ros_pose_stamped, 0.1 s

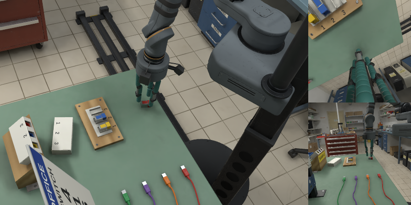R 292 267 904, 0 1 -100, 96 -28 0, 36. Base. Camera -62 947 1842, 27 -57 -78, -82 -56 12
pose: {position: {x: 0.2920, y: 0.2673, z: 0.9045}, orientation: {x: -0.800, y: -0.600, z: -0.003, w: 0.002}}
gripper: {position: 0.0361}
base: {forward: 0.0000, left: 0.0000, turn_left: 0.000}

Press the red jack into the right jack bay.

pose: {position: {x: 0.2937, y: 0.2684, z: 0.8925}, orientation: {x: -0.798, y: -0.603, z: -0.003, w: 0.002}}
base: {forward: -0.0002, left: 0.0001, turn_left: 0.000}
